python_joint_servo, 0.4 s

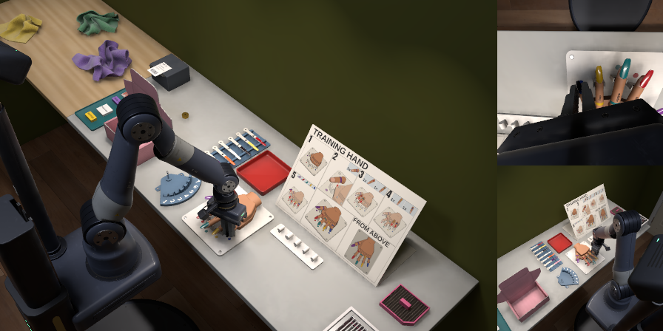R joints 24 29 110 -7 40 -36, 372 -156 46, -2 -7 -100, -30 95 -6, 10. Torso joints 503. Base. Camera -288 -1006 1444, 46 52 -72, 75 -66 -1
arm.servo_j([0.417, 0.501, 1.927, -0.114, 0.705, -0.630])
arm.gripper.move(0.010)
torso.move(0.503)
base.move(0.000, 0.000, 0.000)

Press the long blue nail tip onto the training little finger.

arm.servo_j([0.416, 0.502, 1.926, -0.115, 0.705, -0.629])
arm.gripper.move(0.025)
